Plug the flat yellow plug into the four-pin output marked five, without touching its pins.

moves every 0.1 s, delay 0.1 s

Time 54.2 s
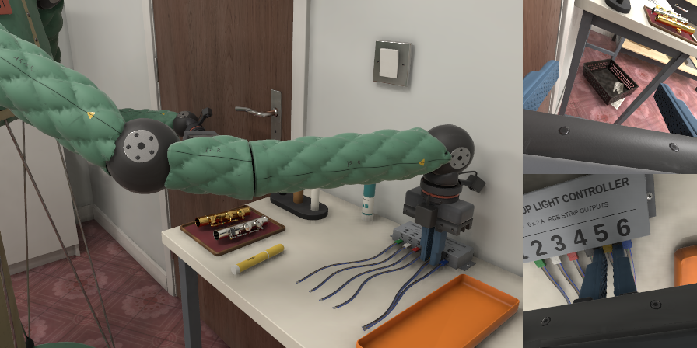C521 R577618446500600500561500421009e450558427 L465615583555526421421484440110e311594652

R498498499
hold
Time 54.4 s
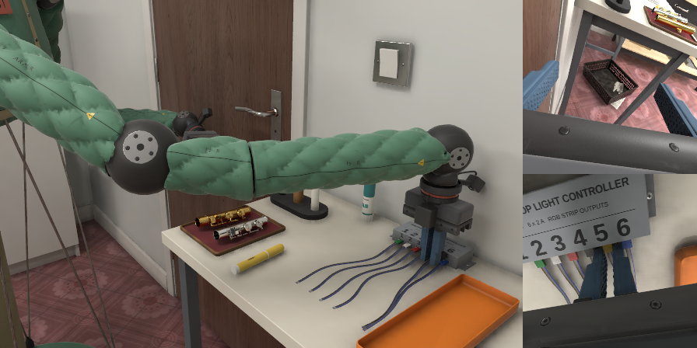C521 R577618446501600501561500421009e450558427 L465615583555526421421484440110e311594652

hold
hold
R498498499500500500510
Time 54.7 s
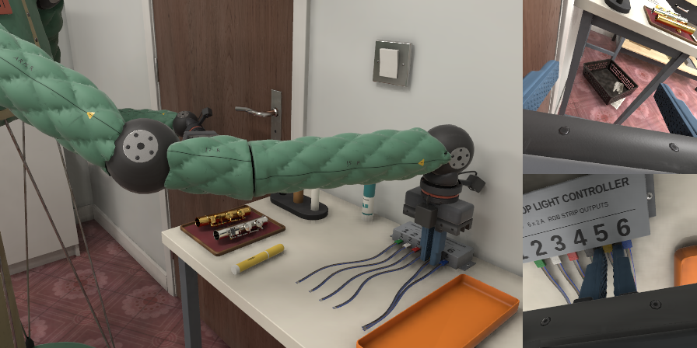C521 R577618446501600501561500421009e450558427 L465615583555526421421484440110e311594652

R498498499500500500503
R498497499
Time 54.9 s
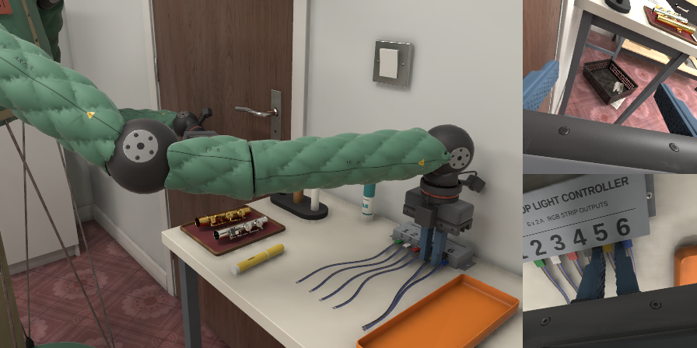C521 R577618446500600500561500421015e450558427 L465615583555526421421484440110e311594652

R498496499
R498495499
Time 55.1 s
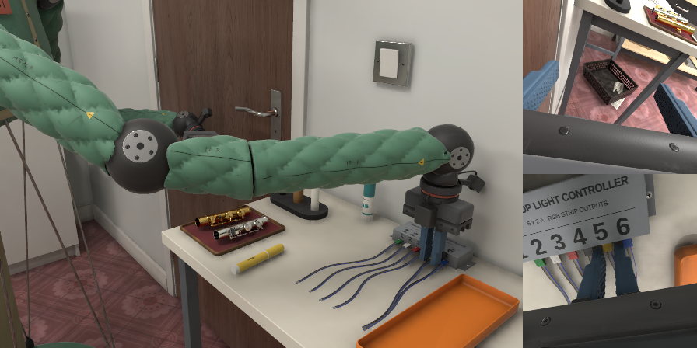C521 R576618445500600500561500421012e450558427 L465615583555526421421484440110e311594652

R498494499
R498491499
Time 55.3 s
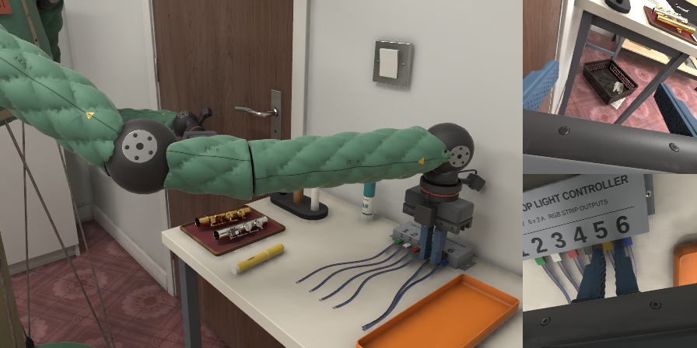C521 R576617445500600500561500421012e450558427 L465615583555526421421484440110e311594652

R497487498
R495485496
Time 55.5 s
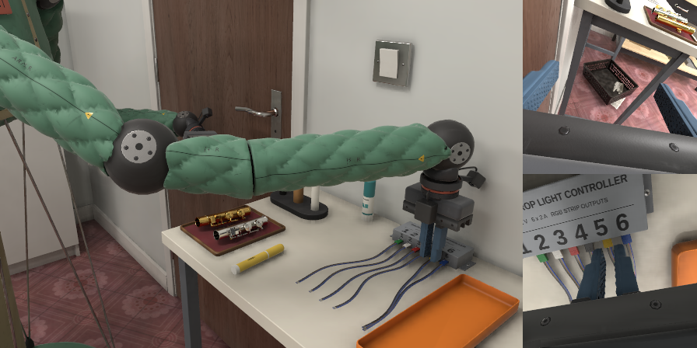C521 R576615445501600500561500421012e450558426 L465615583555526421421484440110e311594652

R493486494
R494489495
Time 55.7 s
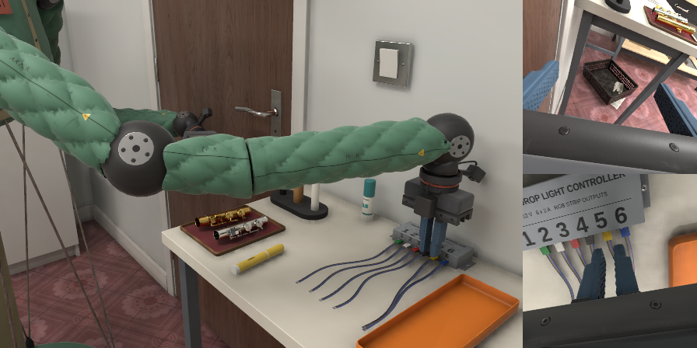C521 R576613445501600500561500421012e450558425 L465615583555526421421484440110e311594652

R496493497
hold
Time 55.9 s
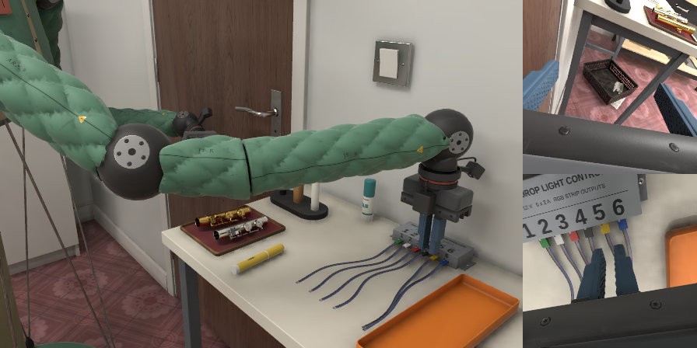C521 R574610444501600500561500421012e449559423 L465615583555526421421484440110e311594652

R499498500
hold
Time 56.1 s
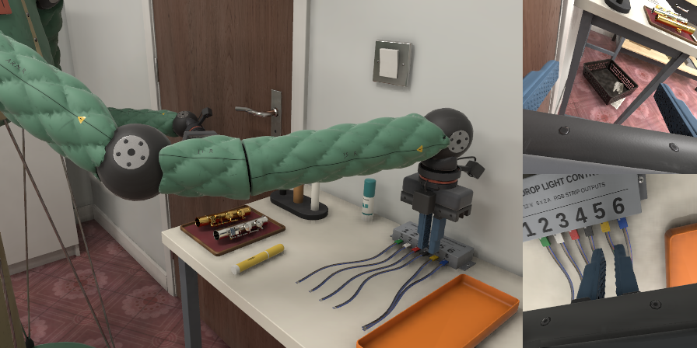C521 R574610444500600501561500421012e449559423 L465615583555526421421484440110e311594652

hold
R495495496501500497540
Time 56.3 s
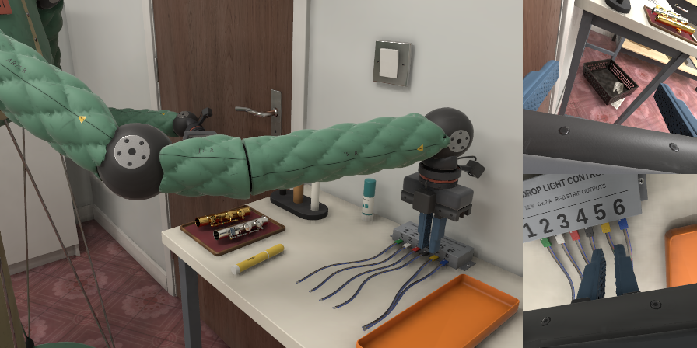C521 R574610444500600500561500421012e449559423 L465615583555526421421484440110e311594652

R492490493503500494540
R486483489507500488540
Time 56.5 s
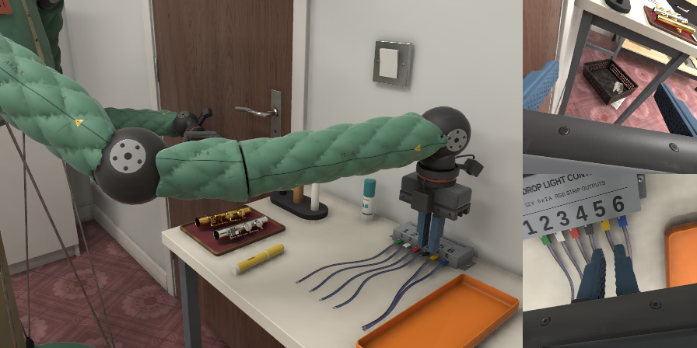C521 R573609443503600501561499421015e448560421 L465615583555526421421484440110e311594652

R482478486511500482540
R480478484512500478522
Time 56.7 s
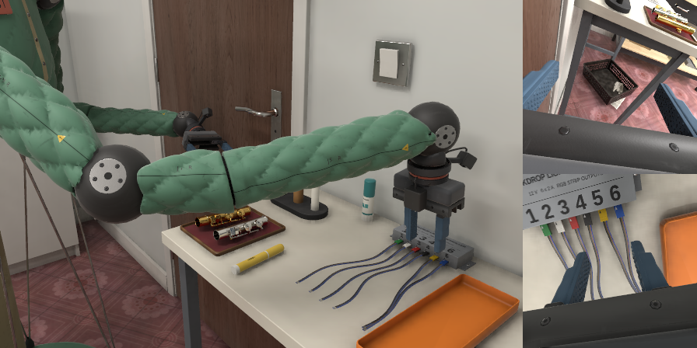C521 R572606442510599505561498421048e442565416 L465615583555526421421484440110e311594652

R483479487512500478500
R485482489513500478500
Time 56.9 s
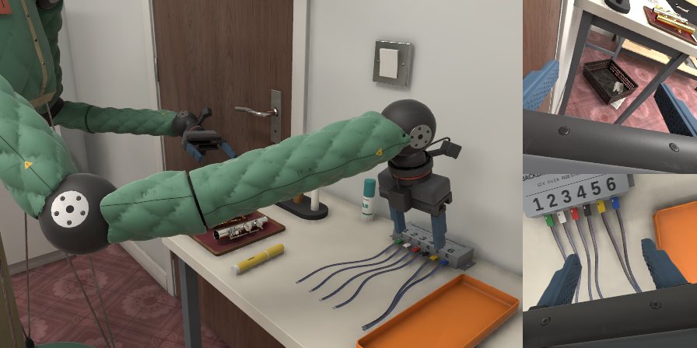C521 R567601438529594515560494420070e432573408 L465614583555526421421484440110e311594652

R488484490512500478500
R489487491511500480500 L500499500
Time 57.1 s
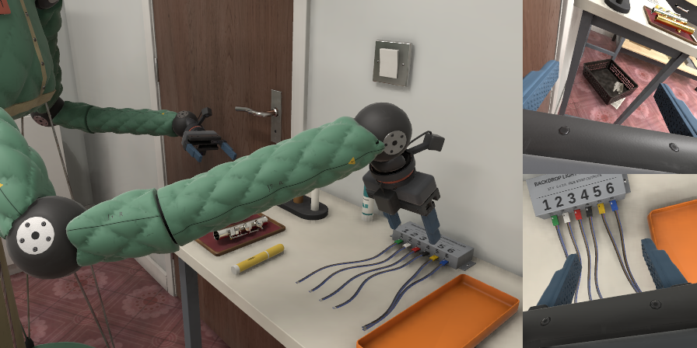C521 R564597436544587524559492420070e422580403 L465615583555526421421484440110e311594652

R491488493510499483500
R494491495507500487500
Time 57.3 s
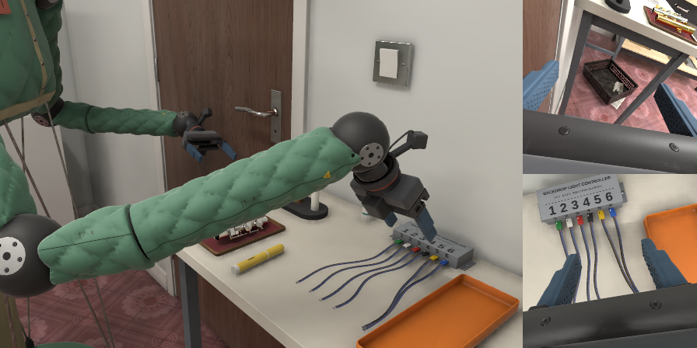C521 R562594434555578530558490419070e414586400 L465615584555526421421484440110e311594652

R496495496505500492500
R498497498502500496500
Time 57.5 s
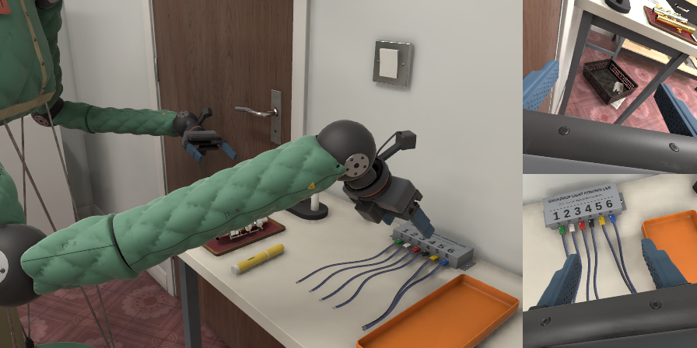C521 R561593433561572533557489419070e408589399 L465615583555526421421484440110e311594652

hold
hold
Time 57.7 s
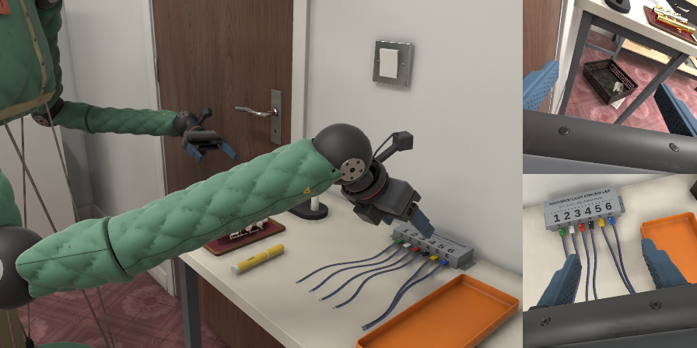C521 R561593433562570534557488419070e406590399 L465615583555526421421484440110e311594652

R498499499
hold
hold
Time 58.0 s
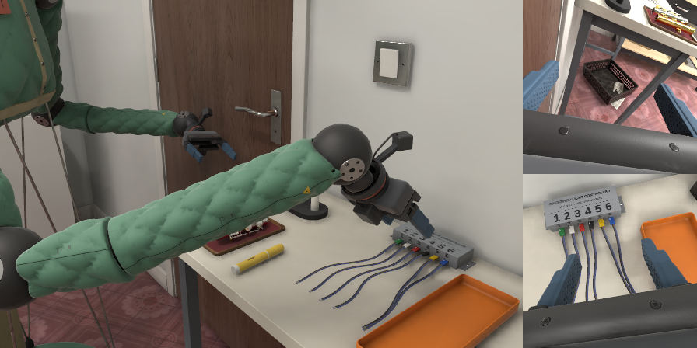C521 R561593433562570534557488419070e406590399 L465615584555526421421484440110e311594652

hold
L499499499
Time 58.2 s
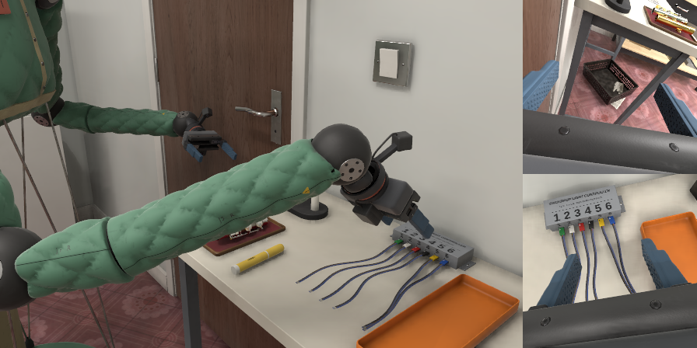C521 R560593433562570534557488419070e406590398 L465615584555526421421484440110e311594652

hold
hold
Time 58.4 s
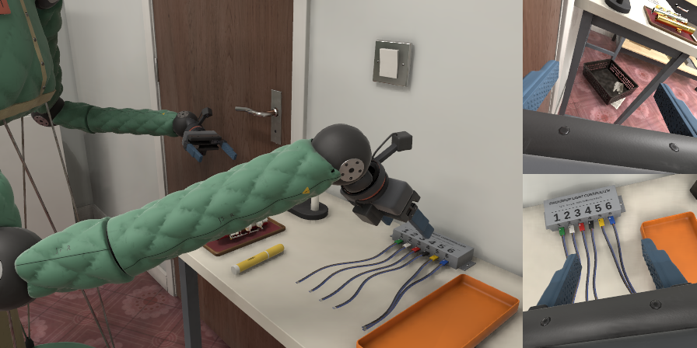C521 R560593433562570534557488419070e406590398 L465615583555526421421484440110e311594652

hold
hold
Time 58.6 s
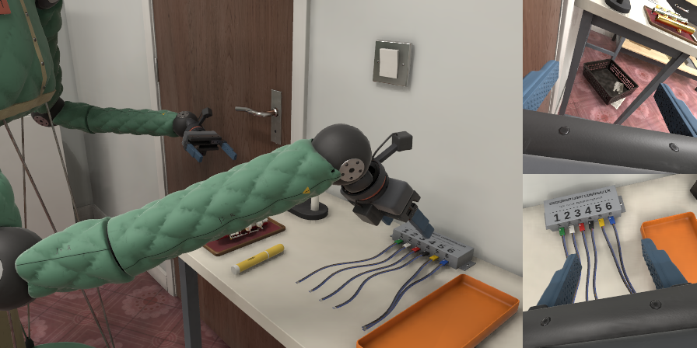C521 R560593433562570534557488419070e406590398 L465615583555526421421484440110e311594652

hold
hold
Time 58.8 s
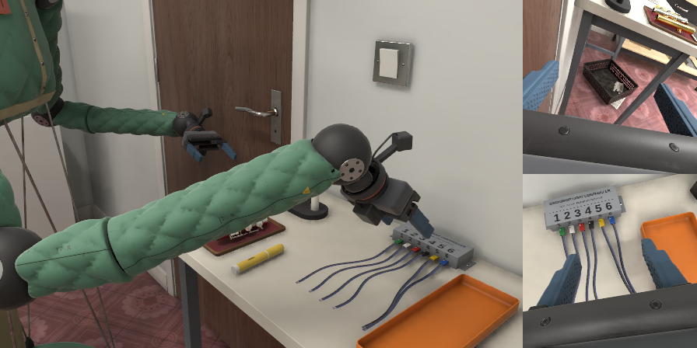C521 R560593433562570534557488419070e406590398 L465615583555526421421484440110e311594652

done
